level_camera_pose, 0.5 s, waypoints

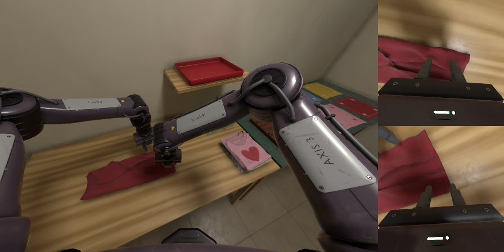R -95 573 310, -7 98 20, 100 6 7, 41. L -209 571 402, 0 100 0, 89 0 46, 40. Base. Head 0 45. Camera 642, 0 71 70, 100 0 0
R476643327493598520600506507041 L448643350500600500589500546040 B500500500 E500500

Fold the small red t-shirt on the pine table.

R476650326491597523594501533041 L460650354500600500593500537040
